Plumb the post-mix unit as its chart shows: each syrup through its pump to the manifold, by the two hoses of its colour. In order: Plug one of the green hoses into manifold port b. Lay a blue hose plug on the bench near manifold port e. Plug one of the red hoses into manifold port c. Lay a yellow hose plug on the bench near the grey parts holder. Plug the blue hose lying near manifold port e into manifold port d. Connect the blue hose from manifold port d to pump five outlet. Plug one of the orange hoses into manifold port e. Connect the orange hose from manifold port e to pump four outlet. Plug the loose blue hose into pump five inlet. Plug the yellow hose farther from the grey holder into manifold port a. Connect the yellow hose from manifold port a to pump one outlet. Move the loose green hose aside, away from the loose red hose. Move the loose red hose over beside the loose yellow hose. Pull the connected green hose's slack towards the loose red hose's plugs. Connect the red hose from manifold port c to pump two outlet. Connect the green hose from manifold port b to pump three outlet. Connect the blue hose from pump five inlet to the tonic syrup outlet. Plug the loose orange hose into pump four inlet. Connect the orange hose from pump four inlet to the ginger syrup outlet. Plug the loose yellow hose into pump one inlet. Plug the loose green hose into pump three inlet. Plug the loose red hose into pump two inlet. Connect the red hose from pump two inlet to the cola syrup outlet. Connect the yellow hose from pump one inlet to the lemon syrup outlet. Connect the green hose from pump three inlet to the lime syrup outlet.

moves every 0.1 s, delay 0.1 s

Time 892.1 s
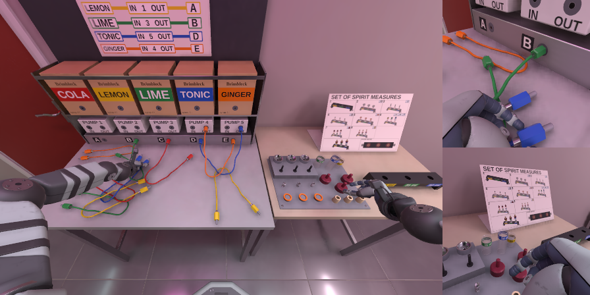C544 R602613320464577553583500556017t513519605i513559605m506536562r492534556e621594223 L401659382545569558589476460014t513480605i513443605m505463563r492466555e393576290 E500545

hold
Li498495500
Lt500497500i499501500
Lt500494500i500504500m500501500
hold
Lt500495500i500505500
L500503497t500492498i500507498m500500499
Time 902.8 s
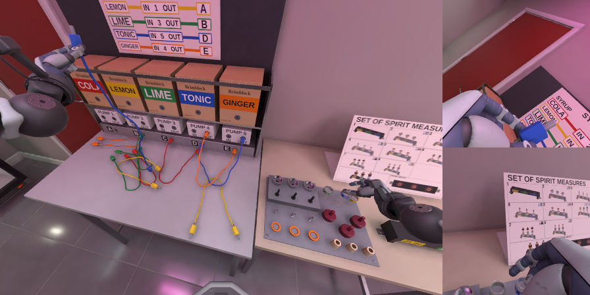C544 R601614320463577553583501556017t513519605i513559605m506536562r492534556e620593222 L417525357536475590592492461006t512474605i513447606m506462553r492464547e377549257 E500545

Lm500501503r500501502
hold
Lt501492498i501507498
Lt501489497i501509497m500499500
Lt501488497i501510497m500499498r500499499
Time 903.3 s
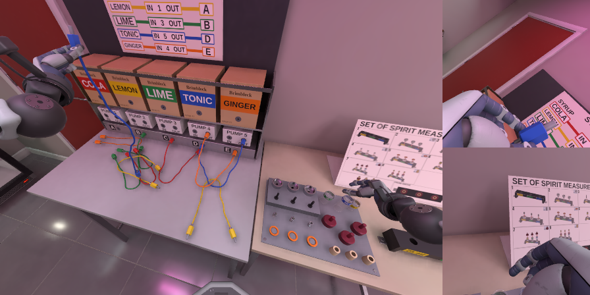C544 R602613320464577553583500556017t513519605i513559605m506536562r492534556e622593223 L416525356536474590592491461006t512474605i513448606m506464556r492465550e379549258 E500545

Lr500499498
Lt502487496i502512496m500500498
Lm500500498r500500498
Lt502489497i502511497
Lt501489497
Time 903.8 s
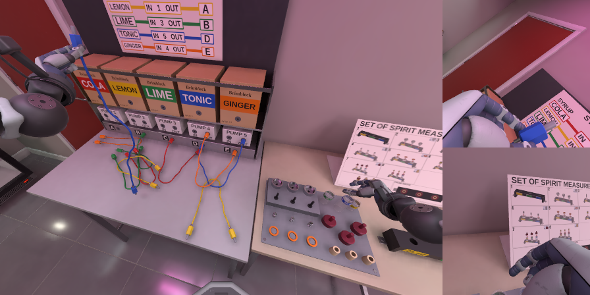C544 R602613320464577553583500556017t513519605i513559605m506536562r492534556e621593223 L417525357536474590592492461006t512474605i513448606m506463554r492464548e378549258 E500545

hold
hold
L510501493496503498500t501490497i501510497
L519504487492507496500i501509497
L525505482489510495500m500500501r500500501
